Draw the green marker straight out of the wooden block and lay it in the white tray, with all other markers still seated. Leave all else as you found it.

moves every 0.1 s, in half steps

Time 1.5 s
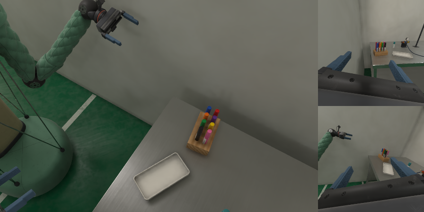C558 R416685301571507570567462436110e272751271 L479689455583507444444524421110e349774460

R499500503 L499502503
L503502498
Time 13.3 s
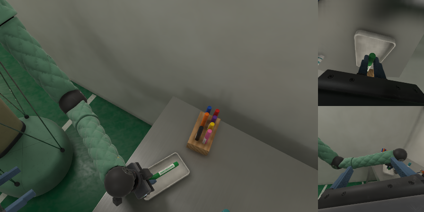C558 R416685301571507570567462436110e272751271 L506737317545585529447500585016e418738401

L499534503
L499526503
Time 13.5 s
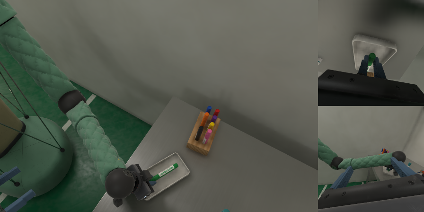C558 R416685301571507570567462436110e272751271 L506741317545585528447500585016e416739401

L499518503
L499510503
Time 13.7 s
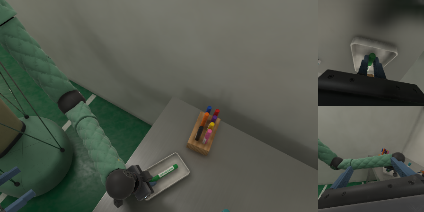C558 R416685301571507570567462436110e272751271 L506743317545585528447500585016e416740401

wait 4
L498500501
hold
hold
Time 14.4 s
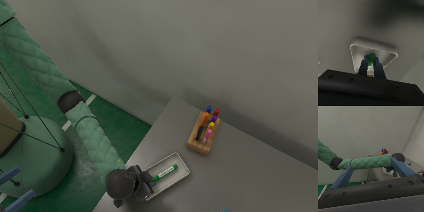C558 R416685301571507570567462436110e272751271 L506743317545584528447500585016e416740401

hold
L499500503500500500517
hold
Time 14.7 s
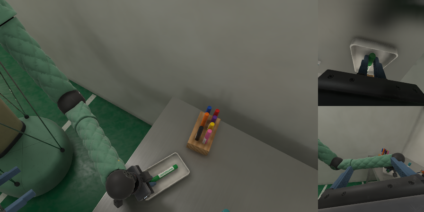C558 R416685301571507570567462436110e272751271 L506743317545584529447500585018e416740401

hold
hold
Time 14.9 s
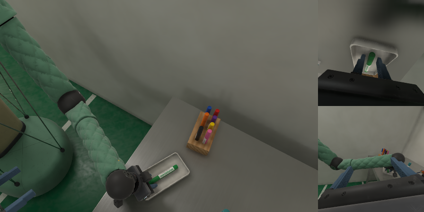C558 R416685301571507570567462436110e272751271 L506743317545584529447500585033e416740401

L498496501
L498488501
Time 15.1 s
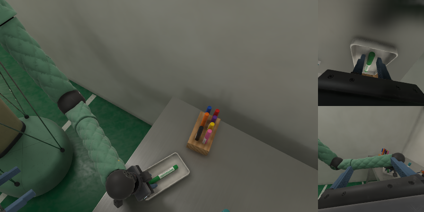C558 R416685301571507570567462436110e272751271 L506743317545584529447500585033e416740401

L497470499
L496452500501500497500e520478490
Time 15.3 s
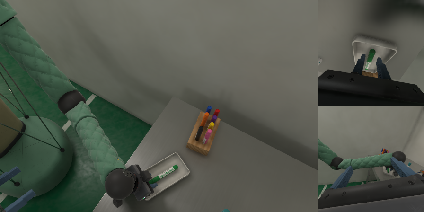C558 R416685301571507570567462436110e272751271 L506739317545584529447500585033e416739401

L494436499505500490500
L493426500513500480500
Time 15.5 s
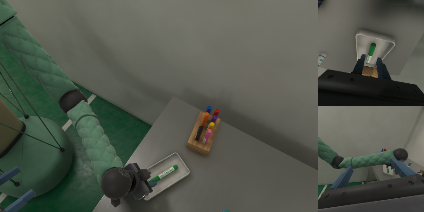C558 R416685301571507570567462436110e272751271 L505732316549581530447500585033e418737401

L489424498516500473500
L487424494519500471500e518478484
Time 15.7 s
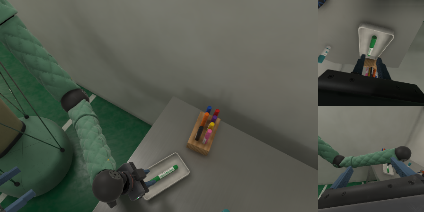C558 R416685301571507570567462436110e272751271 L504724316557574535447500585033e421735401

L487428494518498472500e502484473
L487436494515500476500e494488468
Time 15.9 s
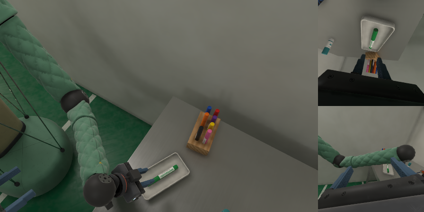C558 R416685301571507570567462436110e272751271 L503717315564566540447500585033e421734399

L489450498511500481500e495490477
L493470500507500488500e499490484
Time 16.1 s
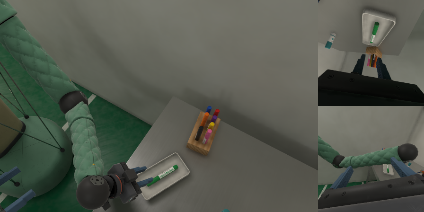C558 R416685301571507570567462436110e272751271 L502712315568560542447500585033e420734397

L496484500505500492500e501490487
hold
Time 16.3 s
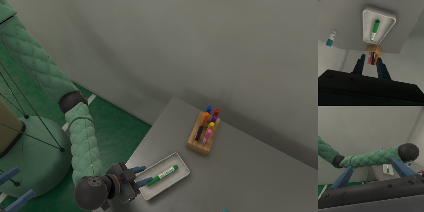C558 R416685301571507570567462436110e272751271 L502711314569558543447500585033e420733397

hold
hold
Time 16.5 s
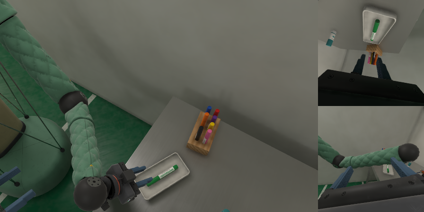C558 R416685301571507570567462436110e272751271 L502711314569558543447500585033e420733397

L499500503
hold
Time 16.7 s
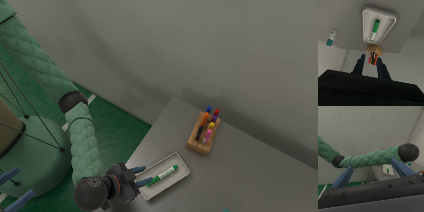C558 R416685301571507570567462436110e272751271 L502711314569558543447500585033e420733397

hold
hold
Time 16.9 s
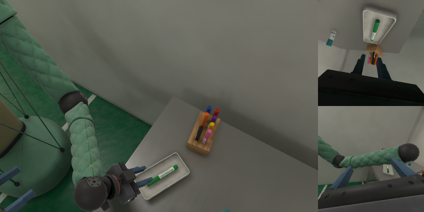C558 R416685301571507570567462436110e272751271 L502711314569558543447500585033e420733397

hold
hold
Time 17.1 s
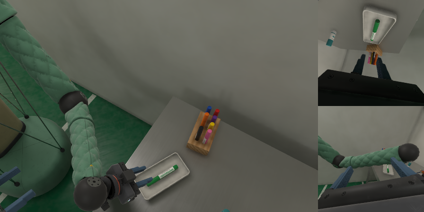C558 R416685301571507570567462436110e272751271 L502711314569558543447500585033e420733397

done
